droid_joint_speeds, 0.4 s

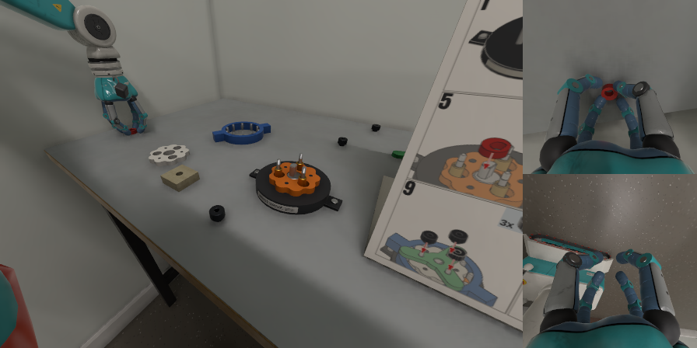R joints -12 51 -101 75 -41 -32 -23, -155 -411 450, -1 0 -100, -89 45 1, 30, tips 0 -22 123, 21 0 123, 0 22 123, -21 0 123. L joints 46 99 -72 90 -77 62 -148, 356 614 834, 0 0 -100, -85 -53 0, 19, tips 0 15 124, 23 0 123, 0 -17 124, -24 0 123. Torso joints 411. Base. Head 34 34. Camera 149 50 1021, 68 47 -57, 56 -83 0

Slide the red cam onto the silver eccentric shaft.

[0.00, 0.00, 0.00, 0.00, 0.00, 0.00, 0.00, 0.76, 0.000, 0.000, 0.000, 0.000, 0.000, 0.000, 0.000, 0.000, 0.000, 0.000, 0.000, 0.000, 0.05, 0.08, 0.05, 0.05, 0.03, 0.09, 0.00, 0.97, 0.000, -0.001, -0.003, 0.000, 0.000, 0.000, 0.000, 0.000, 0.000, 0.000, 0.000, 0.000, 0.000, 0.000, 0.000, 0.000, 0.00, 0.00]
